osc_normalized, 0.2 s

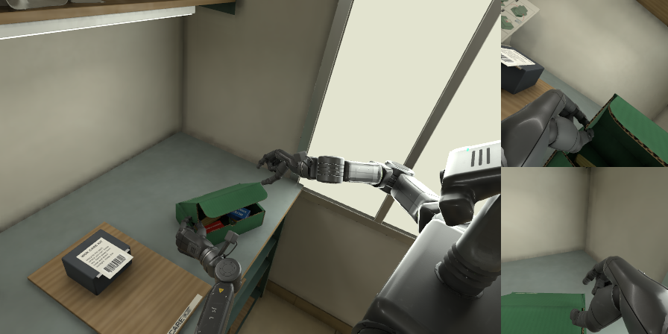R 526 -150 1061, 49 41 -77, 83 -48 27, 30, tips 15 16 124, 15 78 125, 6 43 74, -10 40 66, -22 39 59. L 591 66 938, 75 -62 -21, -66 -73 -20, 0, tips 16 -39 124, 16 -55 125, 7 -45 63, -10 -43 56, -22 -42 50. Base. Camera 83 468 1621, 51 -64 -58, -71 -69 14

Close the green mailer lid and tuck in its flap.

[0.052, 0.301, -0.002, -0.129, 0.107, 0.120, 0.38, 0.000, 0.000, 0.000, 0.000, 0.000, 0.000, 0.000, 0.000, 0.000, 0.000, 0.000, 0.000, 0.000, 0.000, 0.000, 0.002, 0.002, -0.001, 0.000, 0.000, 0.000, 1.00, 0.000, 0.000, 0.000, 0.000, 0.000, 0.000, 0.000, 0.000, 0.000, 0.000, 0.000, 0.000, 0.000, 0.000, 0.000, 0.000, 0.000, 0.000]
